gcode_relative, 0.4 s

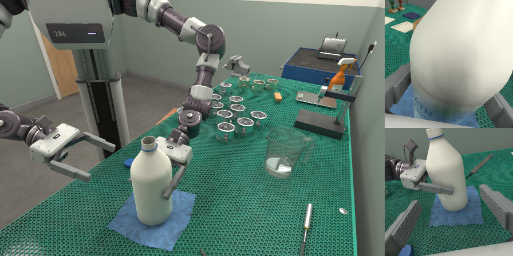R 582 83 927, 40 86 -31, 91 -42 0, 104. L 648 203 876, 72 -62 -31, -65 -76 1, 95. Camera 1033 206 1294, -82 22 -54, 24 97 3

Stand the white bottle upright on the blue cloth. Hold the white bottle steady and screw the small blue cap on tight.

T1 G91 G1 X0.0 Y-0.1 Z0.0
T2 G91 G1 X0.8 Y-1.2 Z-3.3 A0.0 B0.0 C0.0 S87.2
